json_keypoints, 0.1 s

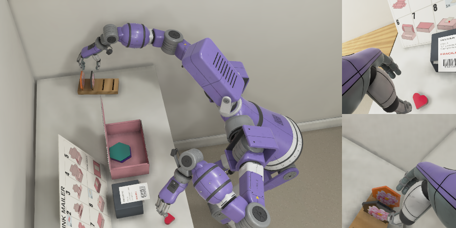R 672 -462 144, 7 -1 -100, 99 -14 7, 51, tips 15 14 125, 21 80 125, 4 80 125, -13 80 121. L 427 319 133, -1 -1 -100, -80 -60 2, 62, tips 15 -9 124, 21 -85 125, 4 -85 125, -13 -86 122. Base. Camera 566 1080 1559, -12 -64 -76, -98 18 1
{"right": {"points": [664.3, -460.5, 264.1, 637.3, -456.5, 142.0, 707.0, -466.7, 146.7], "thumb": [15.0, 14.2, 124.5], "index": [20.6, 79.7, 125.3], "middle": [4.2, 79.7, 125.2], "ring": [-12.6, 80.2, 121.4]}, "left": {"points": [428.4, 320.4, 252.7, 394.3, 294.6, 133.4, 459.7, 343.4, 132.1], "thumb": [14.9, -8.8, 124.4], "index": [20.8, -85.4, 125.5], "middle": [4.2, -85.4, 125.2], "ring": [-12.6, -86.2, 121.9]}, "base": [0.0, 0.0, 0.000]}

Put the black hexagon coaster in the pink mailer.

{"right": {"points": [663.9, -459.0, 264.9, 637.5, -455.7, 142.6, 707.3, -466.0, 147.7], "thumb": [15.0, 14.3, 124.3], "middle": [4.1, 79.8, 124.8]}, "left": {"points": [428.1, 320.5, 252.9, 393.8, 294.6, 133.6, 459.4, 343.6, 132.2], "thumb": [15.0, -8.5, 124.4], "index": [20.8, -86.0, 125.5], "middle": [4.2, -85.5, 125.2], "ring": [-12.7, -86.0, 121.8]}, "base": [-0.1, 0.0, 0.000]}
